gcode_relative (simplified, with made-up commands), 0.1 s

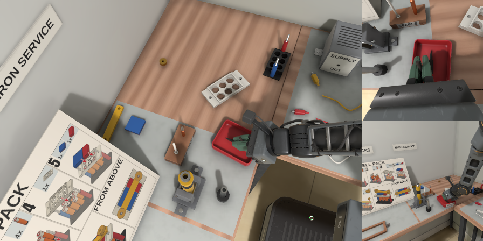R 479 -152 58, 73 3 -68, 3 -100 0, 4. Camera 480 141 828, 21 -36 -91, -94 -34 -8

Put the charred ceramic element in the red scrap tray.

G91 G1 X0.1 Y0.1 Z-3.9 A0.0 B0.0 C0.0 S0.0
